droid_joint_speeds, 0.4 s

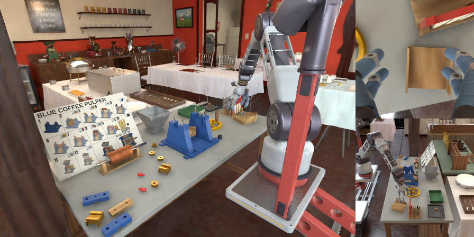R joints 48 41 90 9 41 51, 756 -467 98, 17 -4 -98, -26 -97 0, 95, tips 18 -56 147, 18 55 147, -18 55 147, -18 -55 147. Torso joints 369. Base. Camera 107 699 550, 67 -64 -38, -70 -71 -3

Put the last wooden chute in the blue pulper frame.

[0.12, 0.06, -0.03, 0.02, -0.02, -0.03, 0.05, 0.000, -0.019, 0.000, 0.000, 0.020, 0.000, 0.000, 0.020, 0.000, 0.000, -0.021, 0.001, 0.000, 0.000, 0.000, 0.000]
